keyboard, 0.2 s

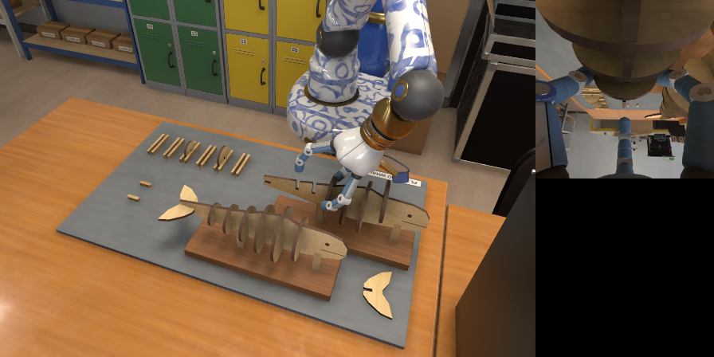R 107 540 582, -45 87 19, -71 -23 -66, 83, tips 0 -47 147, 38 26 147, -48 27 147. Base. Camera 686, 0 67 74, 100 1 0

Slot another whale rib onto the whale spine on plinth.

> f7 x15
